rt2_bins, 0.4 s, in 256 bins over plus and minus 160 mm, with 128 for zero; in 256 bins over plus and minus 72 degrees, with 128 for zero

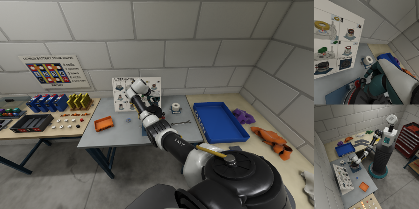R 591 -416 183, 0 0 -100, 6 -100 0, 8, tips 15 31 124, 16 63 125, 6 44 74, -10 41 66, -21 39 59. Base. Head -37 41. Camera 60 -55 733, 60 -45 -66, -60 -80 0

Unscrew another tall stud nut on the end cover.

0 128 127 128 128 128 129 250 128 129 128 128 124 128 128 128 128 128 128 128 128 128 129 128 128 128 128 128
